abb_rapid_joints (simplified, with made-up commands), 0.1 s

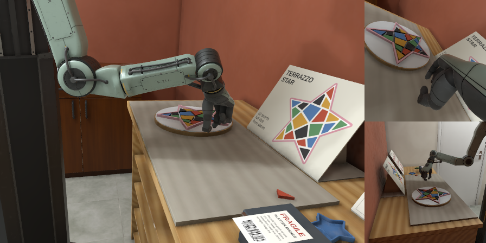R joints -39 9 96 32 -85 -56, 384 399 68, -1 1 -100, -14 99 1, 13, tips 22 33 129, 23 79 131, 8 52 89, -14 48 80. Torso joints 784. Base. Camera 854 -369 409, -58 74 -34, 77 63 7
MoveAbsJ [-39.1,9.2,96.0,31.8,-84.8,-55.8], v10, fine, tool0;
g_MoveTo 13.0;
Set_thumb [22.0,33.5,128.7];
Set_index [23.2,79.0,130.9];
Set_middle [7.8,52.1,89.3];
Set_ring [-13.6,48.1,79.7];
Set_torso [783.9];
Set_base [0.0,0.0,0.0];

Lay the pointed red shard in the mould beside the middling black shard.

MoveAbsJ [-32.5,13.3,90.7,32.5,-85.8,-60.0], v400, fine, tool0;
g_MoveTo 13.2;
Set_thumb [22.0,33.3,128.7];
Set_index [23.2,79.1,130.8];
Set_middle [8.2,52.0,89.7];
Set_ring [-13.6,48.0,79.1];
Set_base [0.0,-0.1,0.0];
